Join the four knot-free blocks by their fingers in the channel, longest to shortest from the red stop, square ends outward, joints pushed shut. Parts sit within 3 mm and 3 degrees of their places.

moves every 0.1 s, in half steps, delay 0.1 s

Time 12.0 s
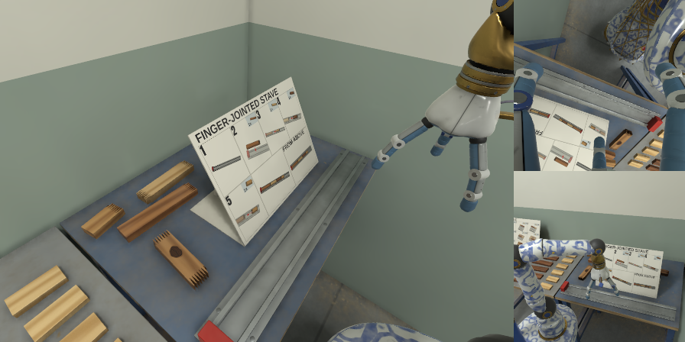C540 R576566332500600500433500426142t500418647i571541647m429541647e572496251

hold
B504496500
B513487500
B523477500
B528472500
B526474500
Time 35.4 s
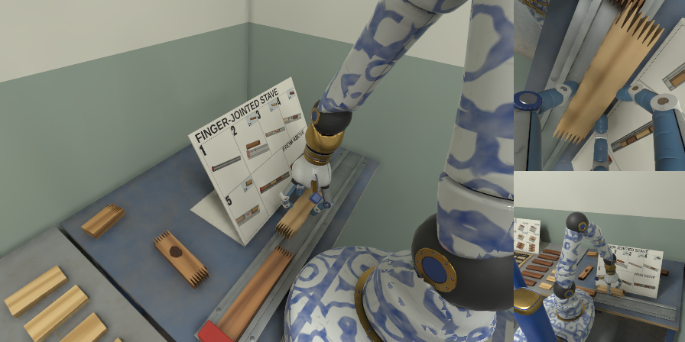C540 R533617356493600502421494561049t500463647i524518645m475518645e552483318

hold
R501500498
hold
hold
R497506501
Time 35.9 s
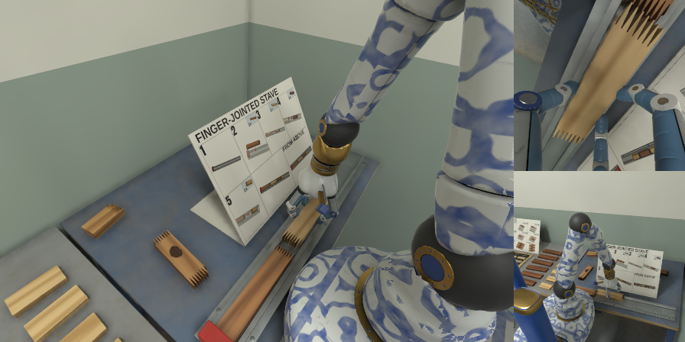C540 R536621354494600502421494561049t500463647i524518645m475518645e552484321

R496512500498500499500
R496516500497500498500
R497514501
R496514500
R495512497
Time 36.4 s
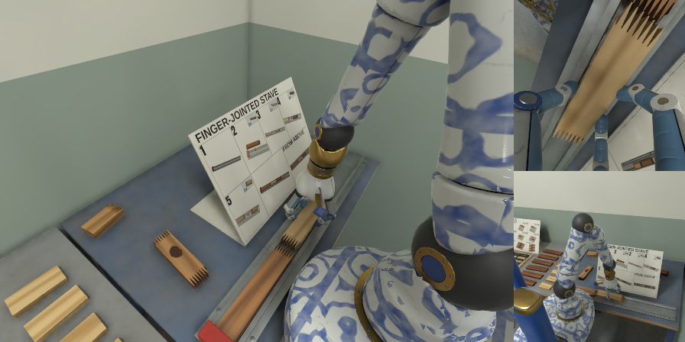C540 R536624354495600501421496561049t500463647i524518645m475518645e550486324

R491508487
R485502479
R482500477
R485498479
R491498487
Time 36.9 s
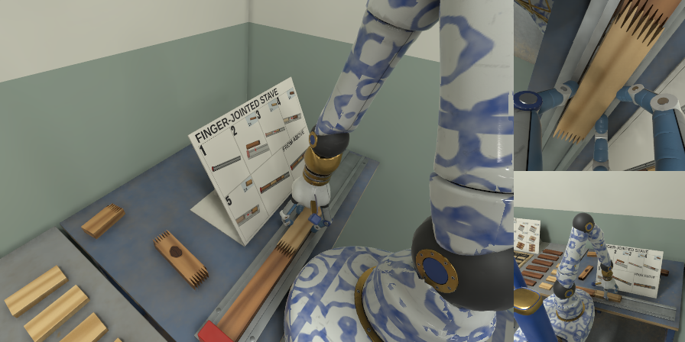C540 R533626350495600501421495561048t500463647i524517645m476518645e548487324

hold
hold
R498500499t500507498i498496499m502496499
Rt500503500i499499500m501499500
R498500499500500500500t500499500i501500500m499500500
Rt500499500i502500500m499501500
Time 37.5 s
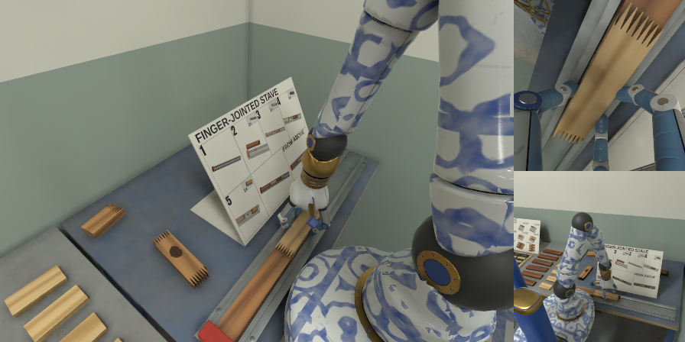C540 R532626349495600501421496561049t500462647i523518645m476518645e547487324

Rt500498500i503501500m498501500
Rt500498500i503501500m497501500
Rt500495499i507503500m493503500
Rt500492499i512505501m488504501
Rt500495499i512504501m489504501
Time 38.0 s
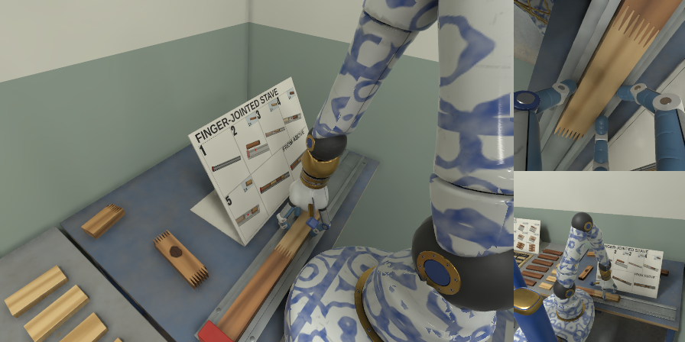C540 R531626348495600501420496560057t500458647i527520645m472520645e547487324

Rt500498500m492502501
Ri505501500
Ri503500500m497500500
R500496500
R500476500
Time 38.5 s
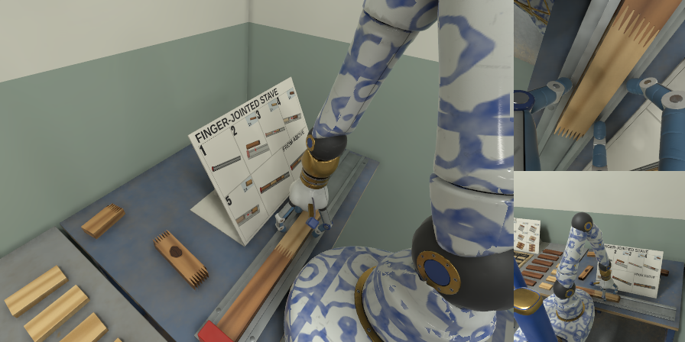C540 R531626349495600501421496561075t500454647i539523646m461523646e547487324

R500454500
R500442500
R502444501
R502466501
R500488500
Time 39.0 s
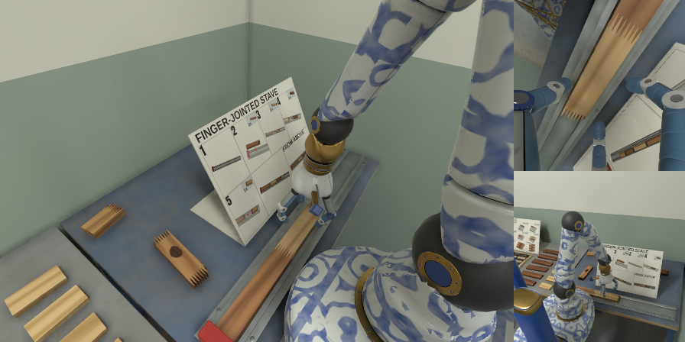C540 R532615349495600501421495560077t500454647i540523646m460523646e551481312

hold
hold
B501499500
B506492500
B516481500
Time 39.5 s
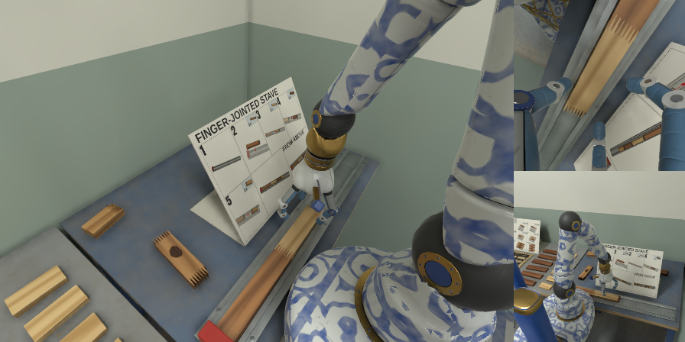C540 R532613349495600501421495561077t500454647i540523646m460523646e552481310

B524472500
R500502504498500499500 B526469500
B521474500
B512485500
hold
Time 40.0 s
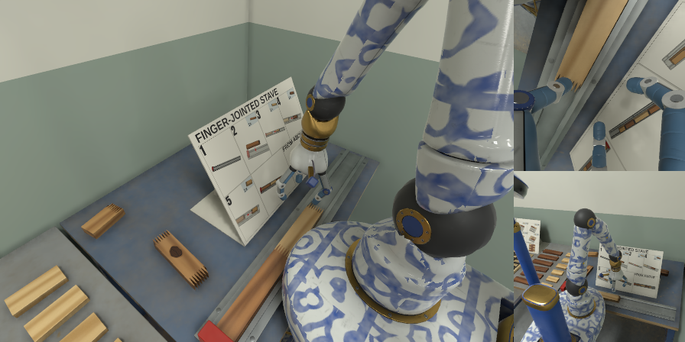C540 R532614366495600500420496561077t500454647i540523646m460523646e552481327

hold
hold
R501500503
hold
hold
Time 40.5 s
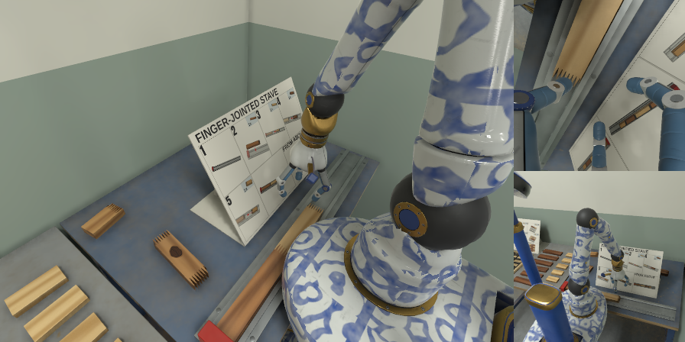C540 R532614367495600500420496561077t500454647i540523646m460523646e552481329

R498484525
R494464553
R493448574
R492438583
R490430586
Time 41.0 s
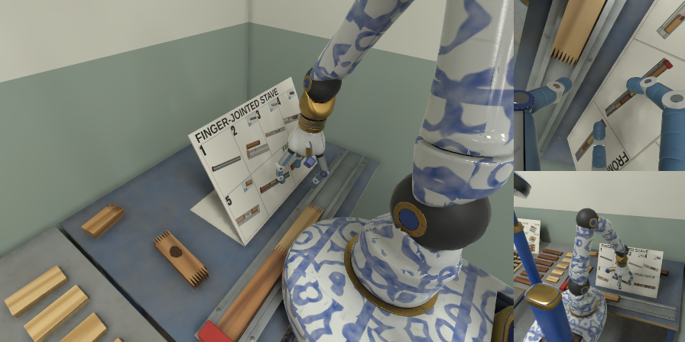C540 R531607376495600500420496561077t500454647i540523646m460523646e553481329

R487424584501502498500
R485416576
R483412567
R480406558
R477402552502502501500
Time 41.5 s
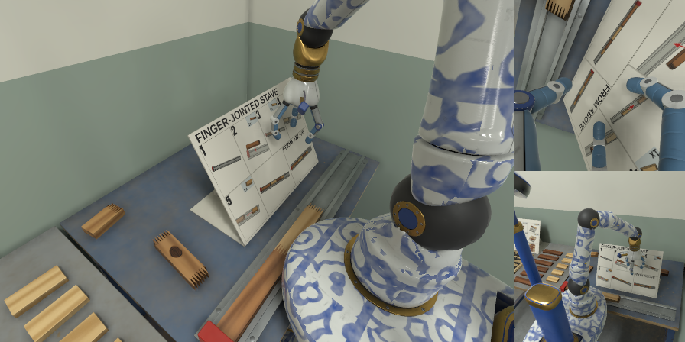C540 R528586397496600500421497561077t500454647i540523646m460523646e553481331

R470404547
R463406550
R451424561501502498500
R441444574
R433468583502502501500
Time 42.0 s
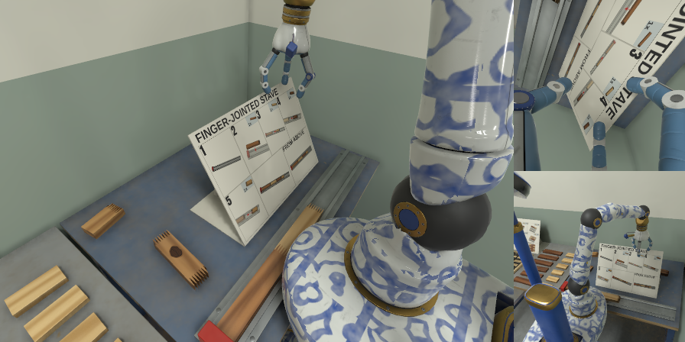C540 R519561411496600501422496562077t500454647i540523646m460523646e550483336

R432490587502502501500
R434514588
R438536586503502499500
R449562579504504500500
R466582568
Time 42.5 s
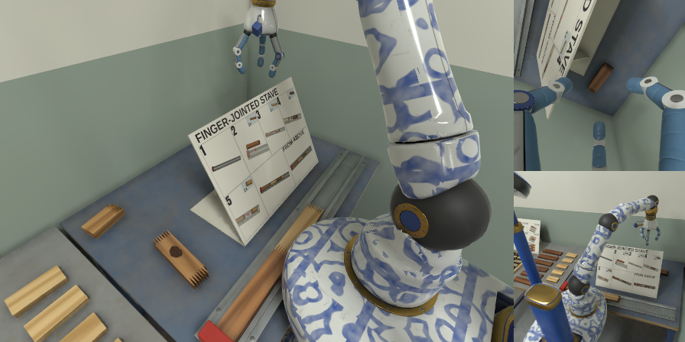C540 R503560433497600501423497564077t500454647i540523646m460523646e538500358

R482596555503504502500
R494606543504504500500
R506610532504504500500
R512612526
R514612523504504500500
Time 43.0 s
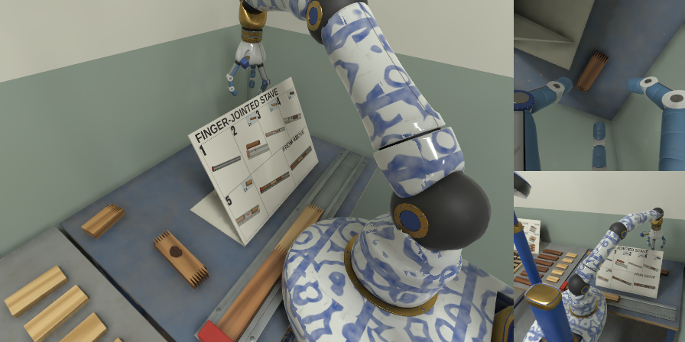C540 R499585447498600503425496566077t500454647i540523646m460523646e533516370

R514612523
R514606523
R515594524502502501500
R513576520
R511556516503502499500
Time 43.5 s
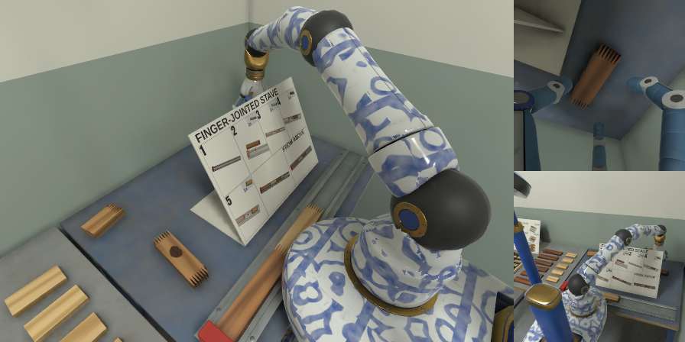C540 R503613453498600504426495568077t500454647i540523646m460523646e533528377

R505532510
hold
hold
hold
hold
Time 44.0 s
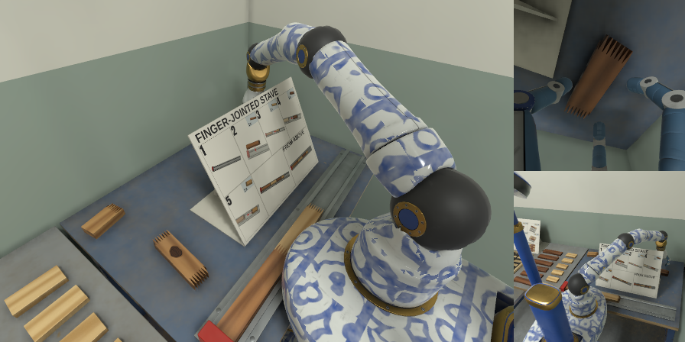C540 R504620456498600506427495568077t500454647i540523646m460523646e533534379

R498518499499500502500
R498536499
R498542499
R500536500
R500520500
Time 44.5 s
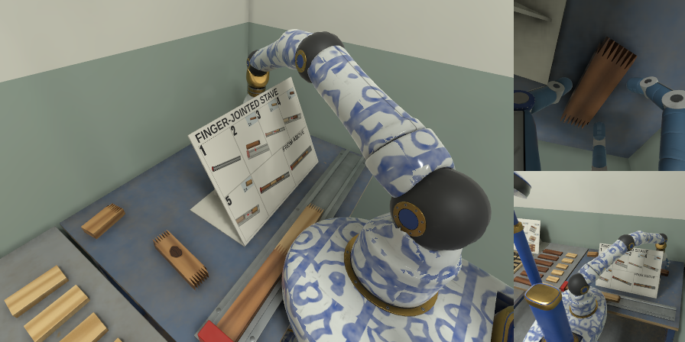C540 R504626455497600505427495568077t500454647i540523646m460523646e532537380

R500508500
hold
hold
Rt500503500i498499500m502499500
Rt500508500i493496500m507496500
Rt500512500i490494500m510494500
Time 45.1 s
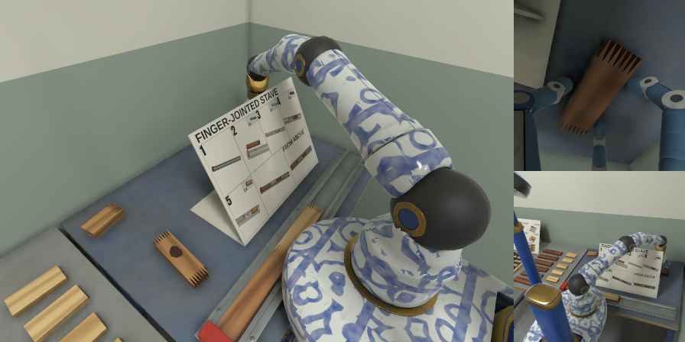C540 R503629455497600505427494568075t500455647i539523646m460523646e532539381

Rt500512500i490494500m510494500
Rt500502500i498499500m502499500
Rt500503498i497498499m503497499
Rt500507498i494495498m506495498
Rt500507498
Rt500509498i492494498m508494498
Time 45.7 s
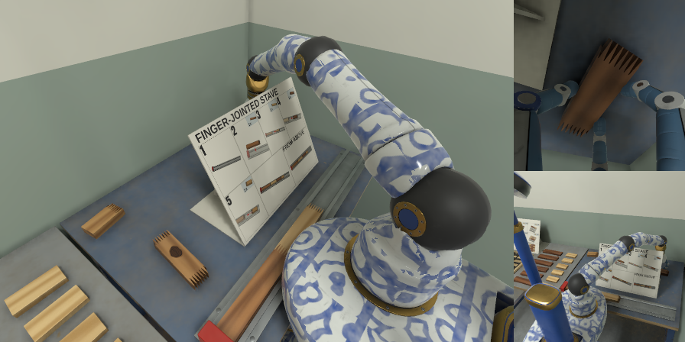C540 R503629455497600505427495568057t500463646i531519646m469519646e532539381

Rt500510498
Ri495494499
R500496500i498494499m502494499
R500484500
R498468499
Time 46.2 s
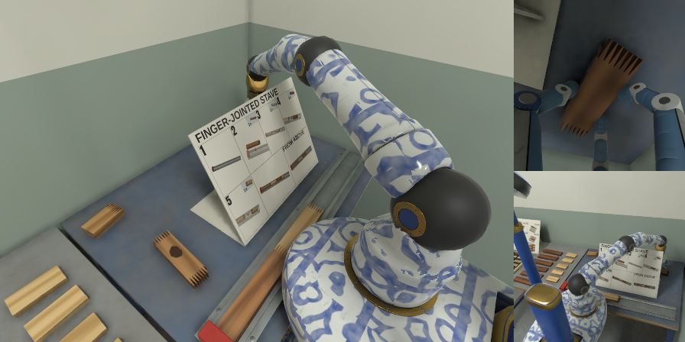C540 R503629455497600505427494568051t500463647i526518645m474518645e532538381

R494442494
R489418491i499493499m501493499
R489400488500498500500
R490392486
R492394483498498499500
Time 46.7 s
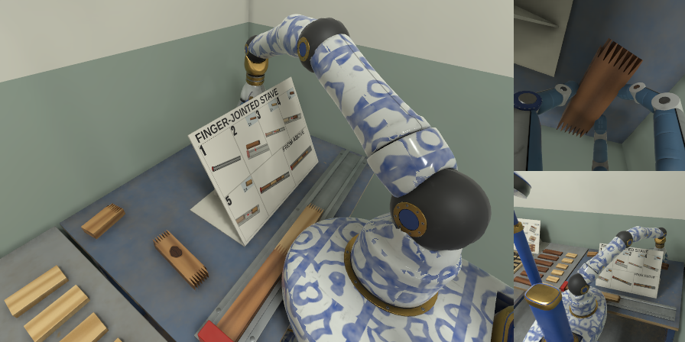C540 R502612454497600506427494568051t500463647i526517645m473517645e532529377

R495392482498498499500
R499392483
R505392482500498500500i500493499m500493499
R510392478
R516396472498498499500
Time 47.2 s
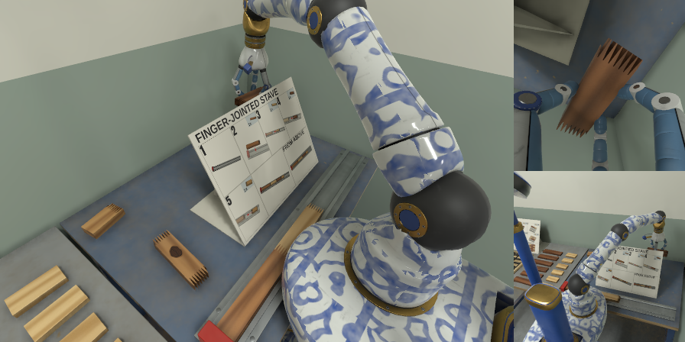C540 R501583449497600506425494566051t500462647i527517645m473517645e534516371

R526402462498498499500
R538412451498496499500
R555430440
R565452432498498499500
R571480426498498499500
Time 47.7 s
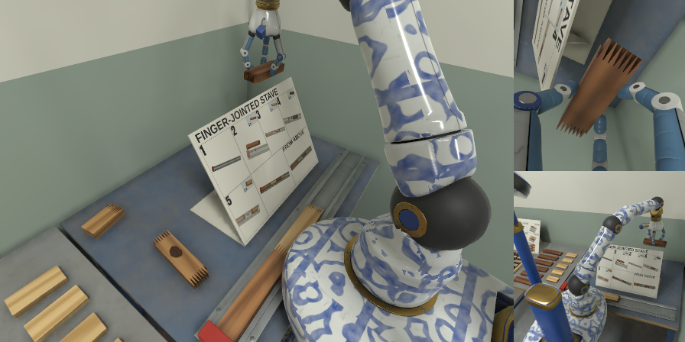C540 R509559438497600506424494565051t500462647i527517645m473517645e540500359

R575504424498496499500
R571532426
R563554431498498499500
R553572439498498499500
R545580444
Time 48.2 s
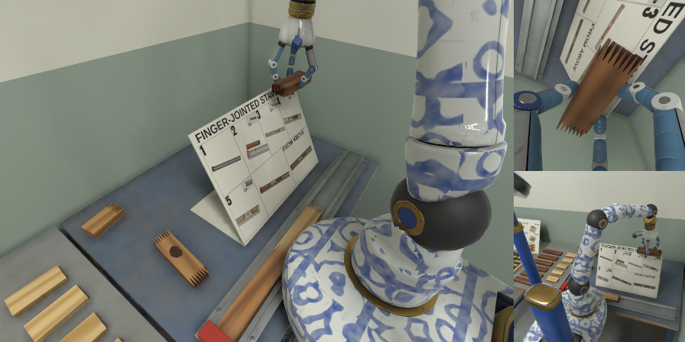C540 R527563419497600506422494563051t500462647i527517645m473517645e551485339

R541586448498498499500
R538588448
R537588450500498500500
R539584449500498500500
R543584447498498499500
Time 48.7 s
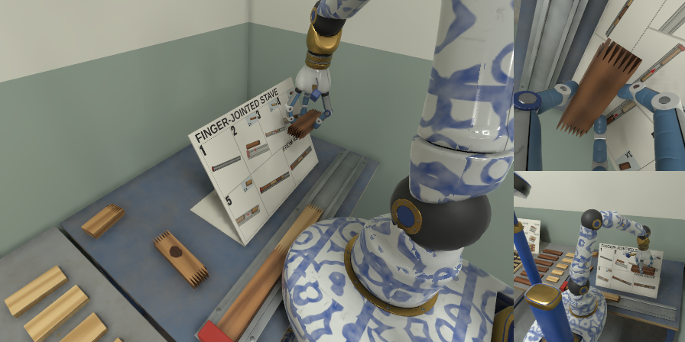C540 R538586405497600506421494561051t500462647i527517645m473517645e555482333

R543582444
R543580444
R544576445500500500500
R543572447
R537560453
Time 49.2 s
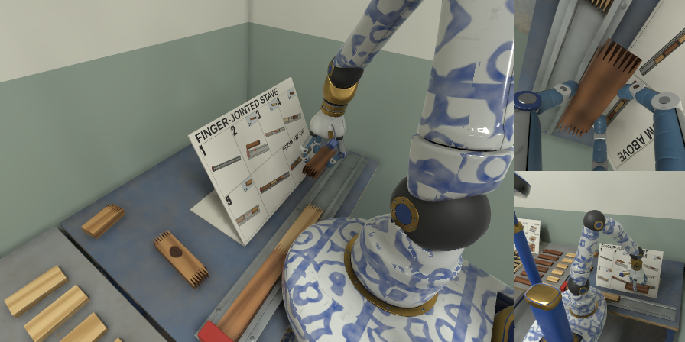C540 R550609391497600505421494561051t500462647i527517645m473517645e557483337

R530548460
R523536472
R513518487
R505506496500500500500t500511497i501493499m499494499
hold
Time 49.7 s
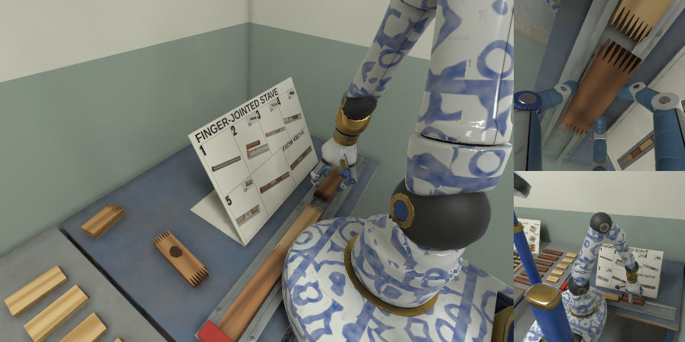C540 R557621382497600505421495561051t500462647i527517645m473517645e560485342

hold
Rt500510498i495496499m505496499
hold
R498502499498500499500
R497510498
R496516500497500498500i498494498m502493498
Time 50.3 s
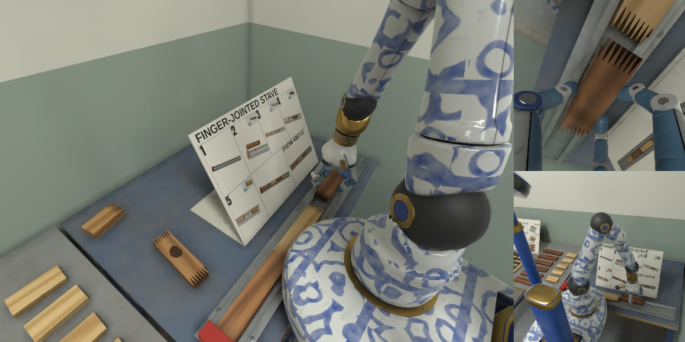C540 R557621382497600504421495561049t500463647i525518645m475518645e559485342

R497516501498500496500
R497516501
R498514496498498499500
R494510491
R486504481500500500500i499494499
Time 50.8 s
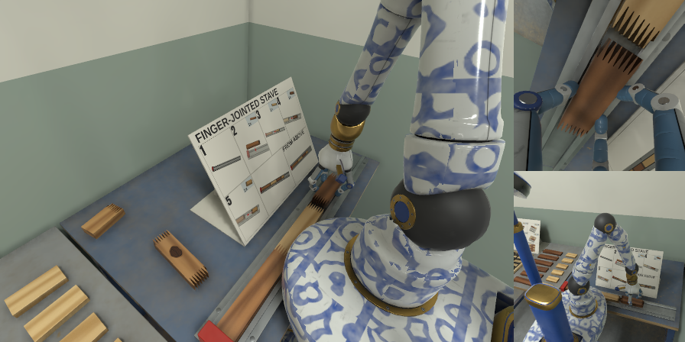C540 R556625381499600502420498560049t500463647i524517645m475518645e557488347

R481502474
R483500475
R487498482
hold
hold
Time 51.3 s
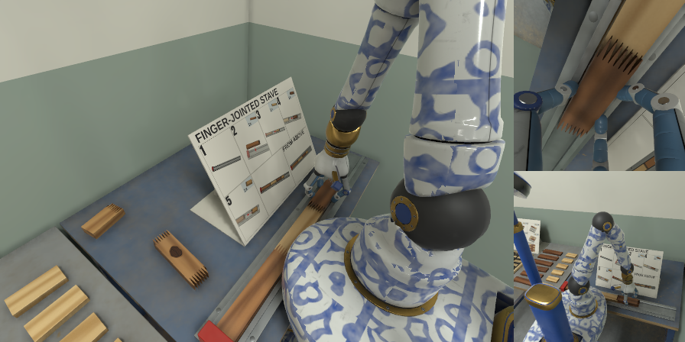C540 R552626376499600503420498560049t500462647i525517645m475517645e555487345

R500500500i500494499m501493499
hold
R500500500t500505499i500497500m501497500
Rt500501500i499500500m501500500
Rt500499500i501500500m499501500
Rt500498500i502501500
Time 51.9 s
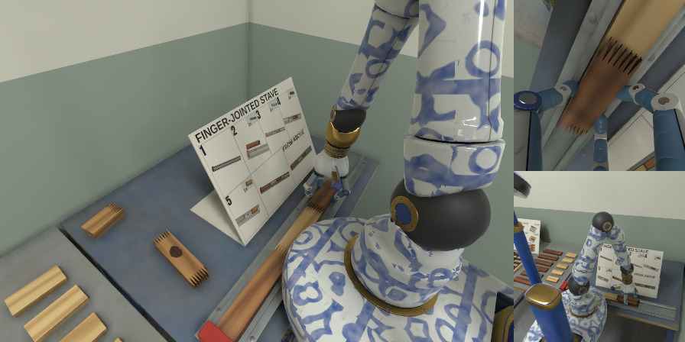C540 R552626376499600503420498560050t500462647i525518645m474518645e555487345

Rt500498500i503501500m497501500
Rt500498500i503501500m497501500
Rt500493500i510504501m490504501
Rt500494499i512504501m489504501
hold
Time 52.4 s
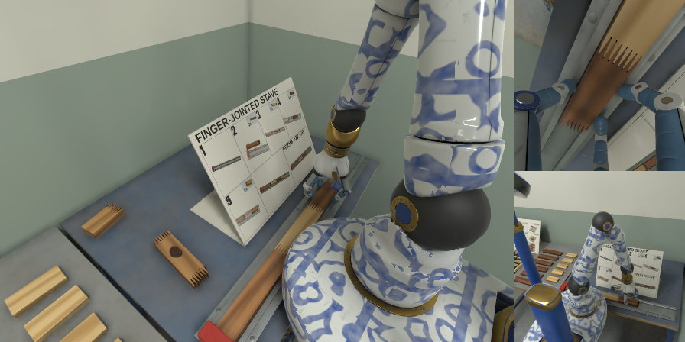C540 R552626376499600503420498560059t500458647i529520645m470520646e555487345

Ri506502500m494502500
Ri503501500m497501500
hold
hold
hold
R497478501
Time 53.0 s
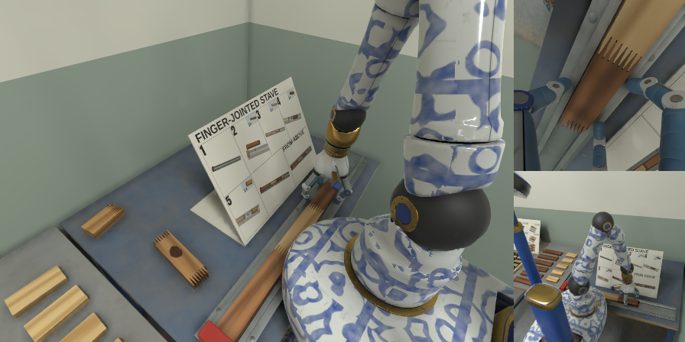C540 R552626376499600503420498560076t500453646i539523646m460523646e555487345

R490458501
R463460488
R433476474
R413482461
R407482452
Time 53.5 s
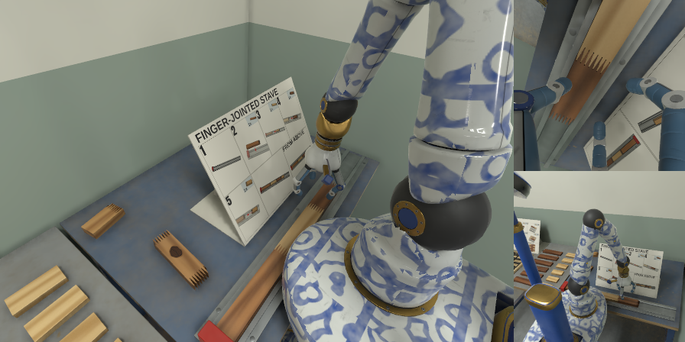C540 R542618372499600503420498560076t500453646i540523646m460523646e552483336

R407482445
R409484442
R414484438
R416484430
R421484426
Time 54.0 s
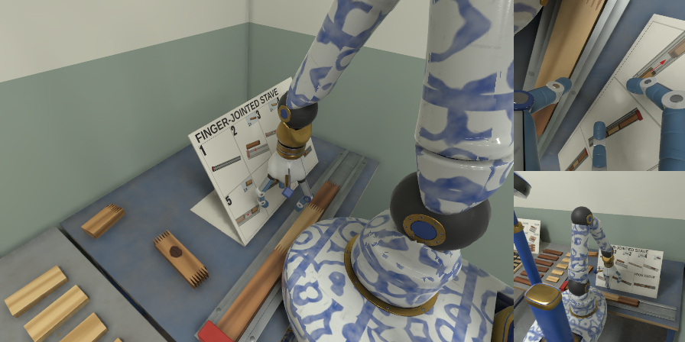C540 R518614357499600503420498560076t500453646i540523646m460523646e545481325

R426484422499498502500
R430484417
R431486415
R428490419
R422492424497498501500
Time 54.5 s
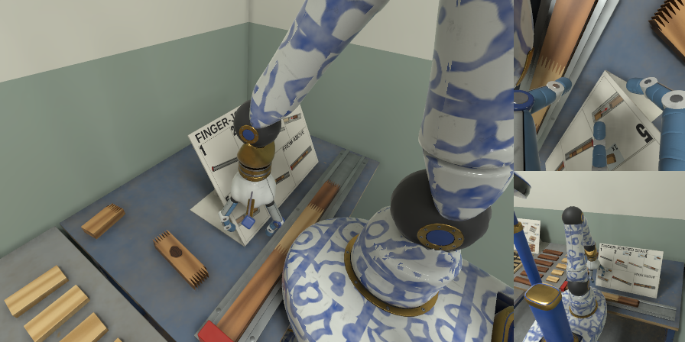C540 R498610336499600504420497560076t500453646i540523646m460523646e541480315

R413494435
R406498450498496503500
R398506473
R394512499500496504500
R396518526500494504500
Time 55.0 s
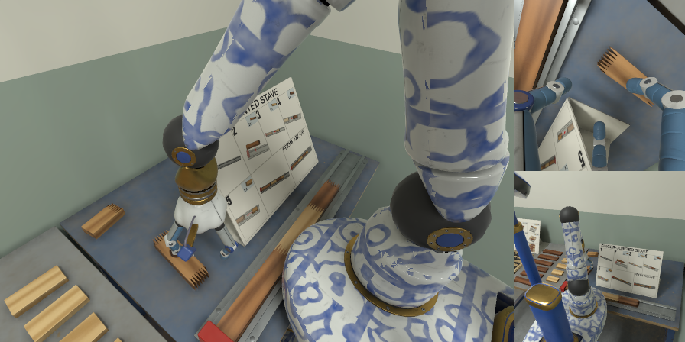C540 R474610323498600503418497558076t500453646i540523646m460523646e529484312

R403520545500494504500
R405522556498494503500
R407522557500496504500
R405520556500496504500
R405518553500496504500
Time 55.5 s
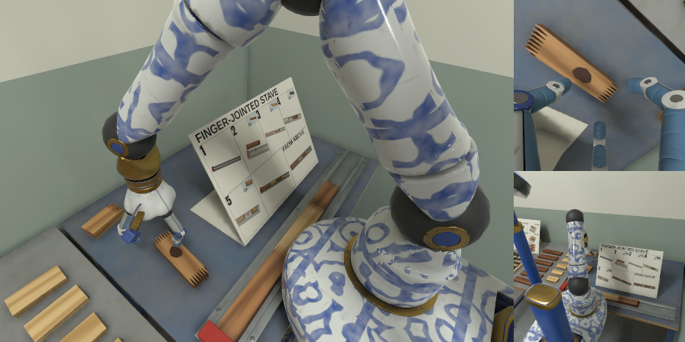C540 R448615334497600502416496554076t500453646i540523646m460523646e511496320

R399516550
R399512547502496504500
R399512547502496504500
R401512548501496506500
R409512546500496504500
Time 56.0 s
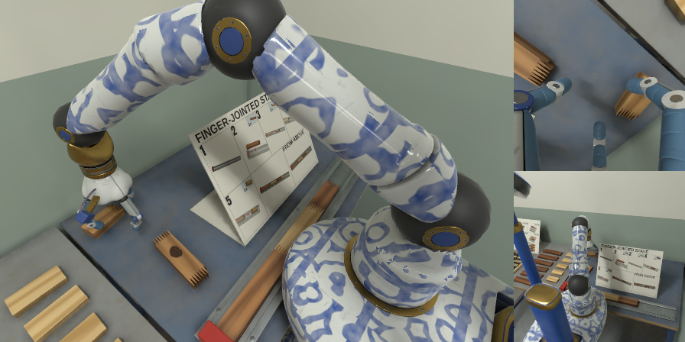C540 R422618346496600502414495551076t500453646i540523646m460523646e496514327

R418512543500496504500
R434510536
R450510530502498504500
R474506519502498504500
hold
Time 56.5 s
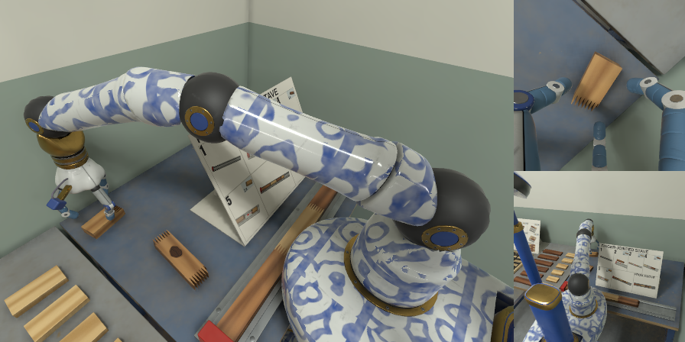C540 R404621355494600502413494548076t500453646i540523646m460523646e485540331

hold
hold
hold
hold
R499498502
hold
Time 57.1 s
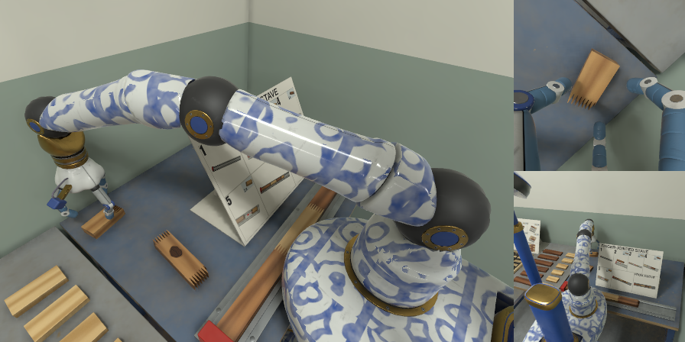C540 R404621355493600502413493548076t500453646i540523646m460523646e485541331

hold
R502500501
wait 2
R500516493498498499500
R499534487498494499500
R499540490
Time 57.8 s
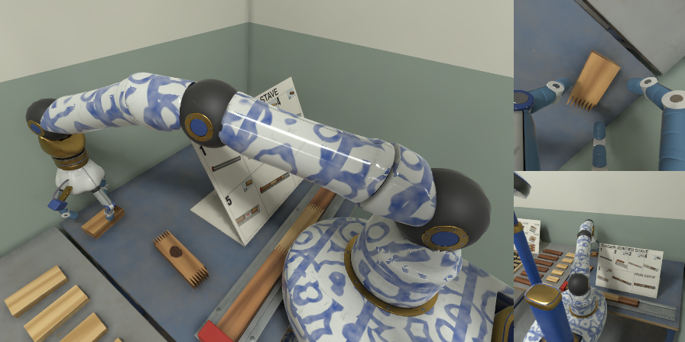C540 R404623355493600502412493547076t500453646i540523646m460523646e484542331

R500534496
R500520500
R500508500
hold
hold
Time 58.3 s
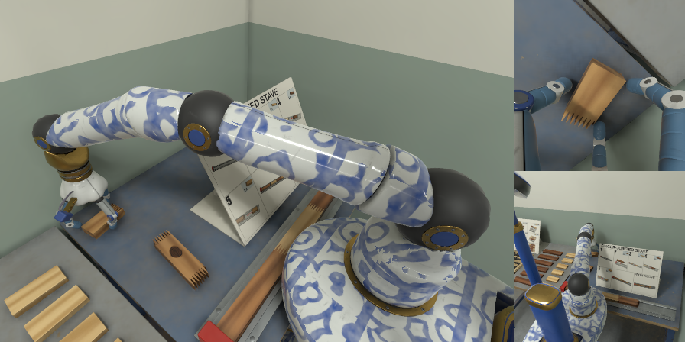C540 R404629354493600501411493546076t500453646i540523646m460523646e484546331

Rt500503500i498498500m502498500
Rt500508500i493496500m507496500
Rt500512500i490494500m510494500
Rt500512500i490494500m510494500
Rt500502500i497498500m503498500
Rt500505498i495496498m505496498
